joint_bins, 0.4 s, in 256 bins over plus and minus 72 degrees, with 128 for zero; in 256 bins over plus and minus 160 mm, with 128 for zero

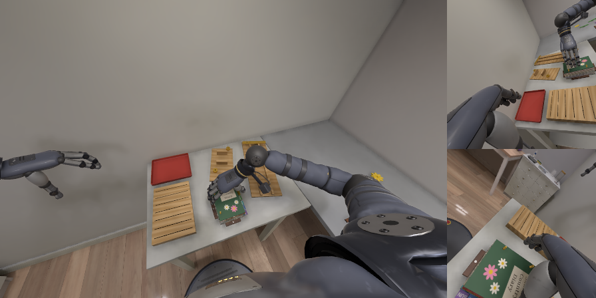R joints 30 50 -50 119 77 -67 -40, 373 -125 98, 0 -1 -100, 0 100 -1, 96, tips 15 -20 118, 21 114 120, 4 114 121, -12 115 117, -28 112 97. L joints 55 78 -52 100 122 -62 -45, 484 315 281, 0 -24 -97, -51 84 -21, 96, tips 15 12 123, 21 -106 124, 4 -106 125, -13 -107 122, -28 -104 102. Torso joints 810. Base. Camera 125 -25 671, 64 -21 -74, -31 -95 0

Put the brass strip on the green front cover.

128 128 128 128 128 128 128 193 128 134 131 123 121 131 129 74 94 129 69 95 134 71 112 128 128 128 128 128 128 128 255 128 128 128 128 128 128 128 128 128 128 128 128 128 128 128 128 128 128 128
